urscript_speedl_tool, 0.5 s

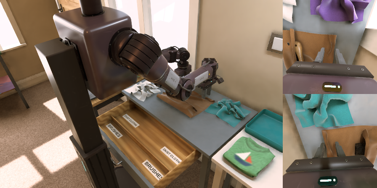R 313 768 982, 2 100 1, -79 2 -61, 36. L 198 768 1126, 2 100 1, 79 -2 62, 36. Base. Camera 1613, -6 59 80, 100 10 0

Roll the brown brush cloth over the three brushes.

speedl(in_tool([0.002, -0.018, 0.018, -0.04, -0.02, 0.00]), a=5) # right
rq_move(172) # right
speedl(in_tool([-0.001, 0.014, 0.019, 0.02, 0.00, 0.00]), a=5) # left
rq_move(173) # left
set_base([0.000, 0.000, 0.000])
